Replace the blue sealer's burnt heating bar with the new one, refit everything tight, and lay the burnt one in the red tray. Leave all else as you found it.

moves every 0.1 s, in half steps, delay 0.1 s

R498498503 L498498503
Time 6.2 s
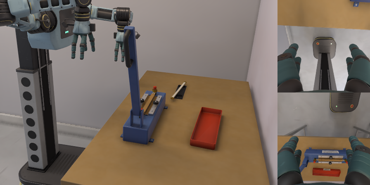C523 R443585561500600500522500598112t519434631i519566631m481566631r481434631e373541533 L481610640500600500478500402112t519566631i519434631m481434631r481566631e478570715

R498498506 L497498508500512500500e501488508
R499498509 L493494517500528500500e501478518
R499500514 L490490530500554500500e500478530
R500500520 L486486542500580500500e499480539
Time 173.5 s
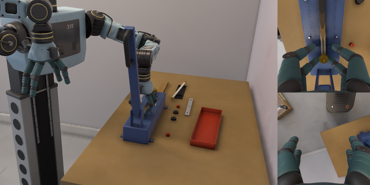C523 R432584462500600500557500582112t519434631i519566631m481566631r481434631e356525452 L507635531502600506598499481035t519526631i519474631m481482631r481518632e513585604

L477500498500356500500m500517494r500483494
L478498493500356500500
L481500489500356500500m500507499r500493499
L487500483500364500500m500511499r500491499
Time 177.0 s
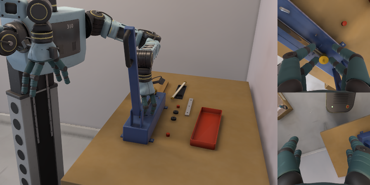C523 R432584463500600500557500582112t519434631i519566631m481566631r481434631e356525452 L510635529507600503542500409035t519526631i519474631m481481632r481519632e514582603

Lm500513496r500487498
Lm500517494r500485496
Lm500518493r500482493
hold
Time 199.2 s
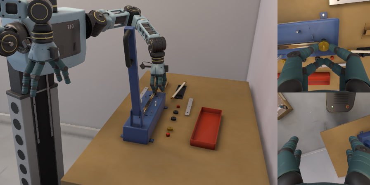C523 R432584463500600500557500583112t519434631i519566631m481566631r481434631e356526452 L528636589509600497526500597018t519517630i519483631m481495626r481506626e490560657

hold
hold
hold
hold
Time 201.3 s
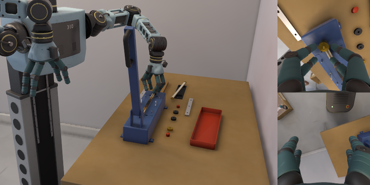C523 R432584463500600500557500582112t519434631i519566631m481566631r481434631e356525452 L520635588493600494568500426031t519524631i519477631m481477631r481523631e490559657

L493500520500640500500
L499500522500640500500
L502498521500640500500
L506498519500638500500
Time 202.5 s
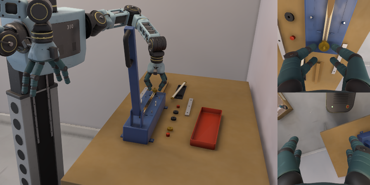C523 R432584463500600500557500582112t519434631i519566631m481566631r481434631e356525452 L524635595502600509403500522031t519524631i519477631m481476631r481524631e491559656

L512502487501630498500
L509502491500592500500
L504500495500548500500
hold
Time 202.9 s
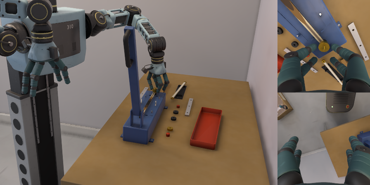C523 R432584463500600500557500582112t519434631i519566631m481566631r481434631e356525452 L527636593507600505445500584031t519524631i519477631m481476631r481524631e491559656

hold
hold
Lt500494500i500505500m500505500r500495500
L496498502
Lt500494500i500505500
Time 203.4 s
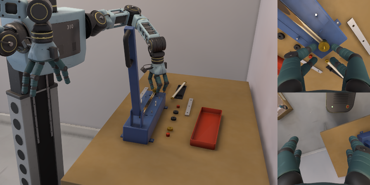C523 R432584463500600500557500582112t519434631i519566631m481566631r481434631e356525452 L527636593508600505451500587029t519522631i519477631m481477631r481523631e491559656

Lt500496500i500505500m500504500r500495500
Lt500495498i500508497m500507498r500493498
L499498502498492499500t500486494i500521491m500519492r500481492
L494498505498454499500t500480490i500531484m500527486r500473486
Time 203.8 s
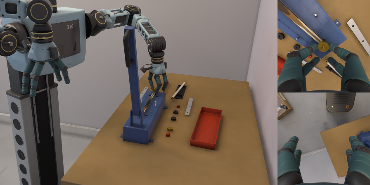C523 R432584463500600500557500582112t519434631i519566631m481566631r481434631e356525452 L527636593508600505451500587020t519517632i519481632m481483631r481516631e490559657

L490498510498408499500t500483492i500527487m500519490r500481490
L485498511499376502500t500485494i500524489m500509496r500491496
L480498510499364502500t500487494i500522490m500507496r500493496
L478498506500362500500t500487495i500521491m500506497r500494497
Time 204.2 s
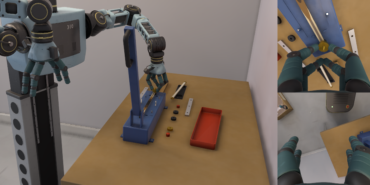C523 R432584463500600500557500583112t519434631i519566631m481566631r481434631e356525452 L526636595506600507418500558017t519516630i519483631m481494626r481505626e490559657

L479498502500360500500t500488495i500520491r500495497
L480498497500360500500m500506497
L479498495500360500500
L481498491500362500500t500486495i500520491m500507497r500493497
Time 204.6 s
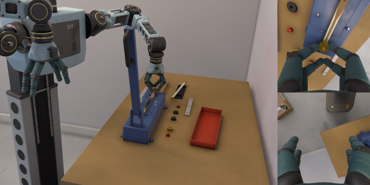C523 R432584463500600500557500582112t519434631i519566631m481566631r481434631e356525452 L522636595498600509403500478018t519517630i519483631m481494626r481506626e491559656

L484498488500362500500t500485494i500522490m500508496r500492496
L487498483500360500500
L491498481500360500500
L496498482498360499500
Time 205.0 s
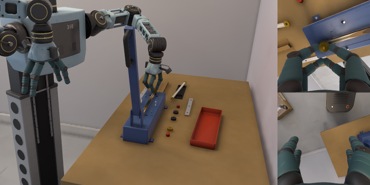C523 R432584463500600500557500582112t519434631i519566631m481566631r481434631e356525452 L519636593492600505452501412018t518517630i519483631m481494626r481506626e491559656

L499498482498360499500
L504498481498360499500
L507498483500362500500
L512498487500362500500
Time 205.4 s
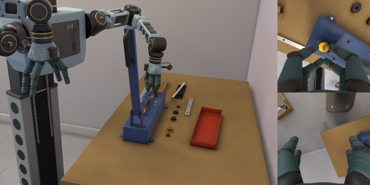C523 R432584463500600500557500582112t519434631i519566631m481566631r481434631e356525452 L519636589492600497534500406018t518517630i519483631m481494626r481506626e491559656

L515498489500360500500
L518498493500360500500
L518498496500360500500
L519498501500362500500
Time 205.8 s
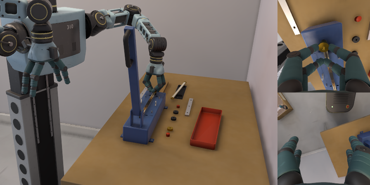C523 R432584463500600500557500582112t519434631i519566631m481566631r481434631e356525452 L521636587496600492593501463018t518517630i519483631m481494626r481506626e491558656

L519498504500362500500
L519498509501362498500
L516498512501360498500
L513498517500360500500
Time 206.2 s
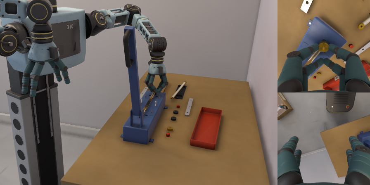C523 R432584463500600500557500582112t519434631i519566631m481566631r481434631e356525452 L525636587503600492590501545018t518517630i519483631m481494626r481506626e490558657

L509498519498360499500
L505498521500360500500
L502498521500368500500
L499494514500408500500
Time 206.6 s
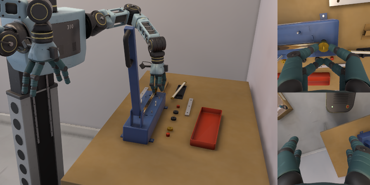C523 R432584463500600500557500582112t519434631i519566631m481566631r481434631e356525452 L527636590508600497526500597018t518517630i519483631m481494626r481506626e490558657

L499492509
L498492503500486500500
hold
Lt500487495i499523490
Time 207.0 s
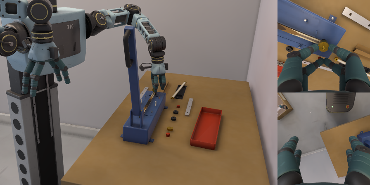C523 R432584463500600500557500583112t519434631i519566631m481566631r481434631e356526452 L528636592509600501485500599018t518516630i519483631m481494626r481506626e490558657

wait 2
Lt500493498i500512496m500504498r500496498
L498496499500508500500t500499500i500500499m500501500r500501500
L498496493500546500500t500502500i500498500m500498500r500502500
L497496488500592500500t500504499i500496499m500496500r500504500
L493498482500624500500t500506500i500495500m500490502r500509502
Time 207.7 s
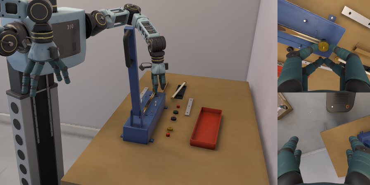C523 R432584463500600500557500583112t519434631i519566631m481566631r481434631e356525452 L528635591509600500493500600021t519518631i519480631m481493627r481508627e490557657

L491500481500636500500t500506500i500495500m500488503r500511503e500508503
L487500483500638500500t500502500i500498500m500489503r500511503
L483498485500640500500m500492502r500508502
L480498490500640500500t500500501m500494502r500506502
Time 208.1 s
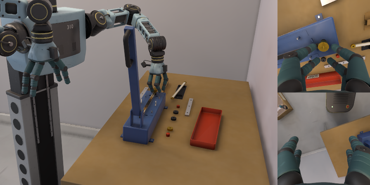C523 R432584463500600500557500582112t519434631i519566631m481566631r481434631e356526452 L527635588506600494565501576032t519524631i519476631m481482629r481518629e490558657

L478498493500640500500
L477500498500638500500
L479500502500638500500
L480500507500638500500
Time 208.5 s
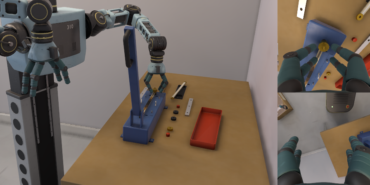C523 R432584463500600500557500582112t519434631i519566631m481566631r481434631e356526452 L523635586499600491600501501032t519524631i519476631m481477631r481523631e490558657

L480498510500640500500
L482498514498640499500
L485498517498640499500
L490500520500638500500
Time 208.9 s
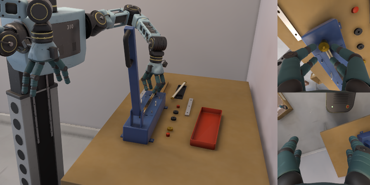C523 R432584463500600500557500582112t519434631i519566631m481566631r481434631e356526452 L520635588493600494567501426032t519524631i519476631m481477631r481523631e490558657

L493500520500638500500
L497500520500638500500
L502498521500640500500
L507498520501640498500
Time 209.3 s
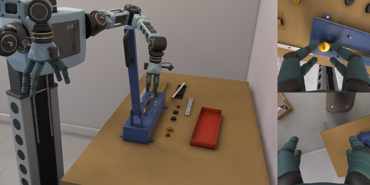C523 R432584463500600500557500582112t519434631i519566631m481566631r481434631e356526452 L518635591491600501490500401032t519524631i519476631m481477631r481523631e491558656

L510498517501640498500
L513498512500638500500
L516498509500638500500
L517500507500638500500
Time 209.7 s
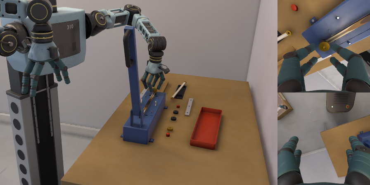C523 R432584463500600500557500582112t519434631i519566631m481566631r481434631e356526452 L520635595495600507418500442032t519524631i519476631m481477631r481523631e491558656

L519500504500640500500
L518500499500640500500
L518500493500640500500
L515502489501638498500
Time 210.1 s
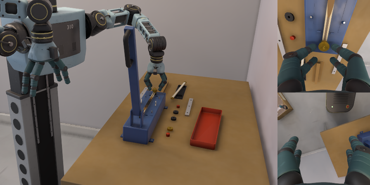C523 R432584463500600500557500582112t519434631i519566631m481566631r481434631e356526452 L524635595502600508403500523032t519524631i519476631m481477631r481523631e491558656

L513502489501630498500
L509502491500592500500
L502500497500548500500
hold
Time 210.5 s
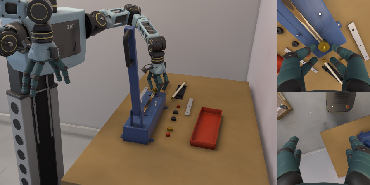C523 R432584463500600500557500582112t519434631i519566631m481566631r481434631e356526452 L527636593507600505445500584032t519524631i519476631m481477631r481523631e491558656

hold
hold
Lt500494499i500504500m500505500r500495500
hold
L497498500t500494500i500504500m500505500r500495500
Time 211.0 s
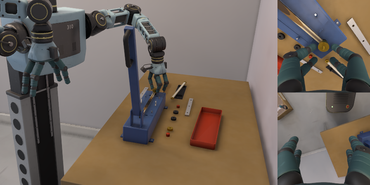C523 R432584463500600500557500582112t519434631i519566631m481566631r481434631e356526452 L527636593508600504451500587032t519524631i519476631m481477631r481523631e491558656

Lt500496500i500504500m500505500r500495500
Lt500501500i500504500
Lt500489496i500517494m500516494r500484494
Lt500478490i500531484m500529484r500471484
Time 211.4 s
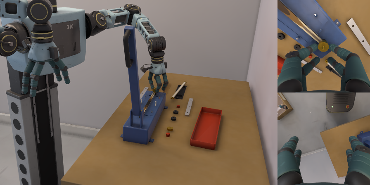C523 R432584463500600500557500582112t519434631i519566631m481566631r481434631e356526452 L527636593508600504451500587023t519519631i519480631m481484631r481517631e491558656

Lt500475487i500535479m500531480r500469480
Lt500479490i500531483m500518488r500482488
Lt500483493i500527487m500514492r500486492
L496496499500492500500i500526488m500513493r500487493
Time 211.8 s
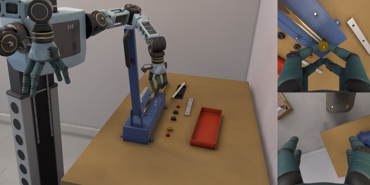C523 R432584463500600500557500582112t519434631i519566631m481566631r481434631e356526452 L527636593508600504451500587018t518516630i519482630m481495626r481505626e490558656

L490496503500454500500t500485494i500525489m500512494r500488494
L487498508500408500500i500524489m500511494r500489494
L483498510500376500500t501486494i500522489m500510494
L479498509500364500500t501486495i500522491m500510495r500490495
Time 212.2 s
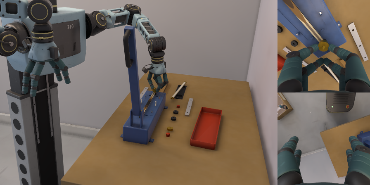C523 R432584463500600500557500583112t519434631i519566631m481566631r481434631e356526452 L526636594507600506432500573018t518517630i519482630m481495627r481506627e491558656

L478498503500360500500t501487495i500521491m500509495r500491495
L477498501498360499500
L478498496498360499500
L479498492498360499500
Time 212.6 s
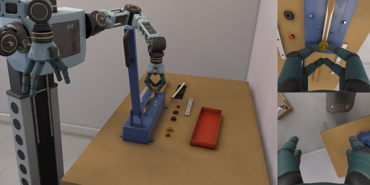C523 R432584463500600500557500583112t519434631i519566631m481566631r481434631e356525452 L523636596500600509400500500019t519517630i519482630m481494627r481506627e491558656

L482498487500358500500
L485498484500358500500
L489498482500360500500
L493498480498360499500e499504502
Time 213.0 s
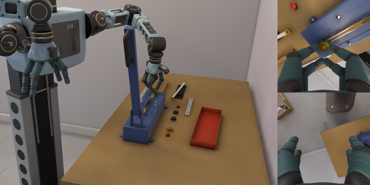C523 R432584463500600500557500582112t519434631i519566631m481566631r481434631e356525452 L519636594493600506434500425019t519517630i519482630m481494627r481506627e491558656

L498498479498360499500e500506503
L503498480498358499500
L507498480500358500500
L510498483500358500500
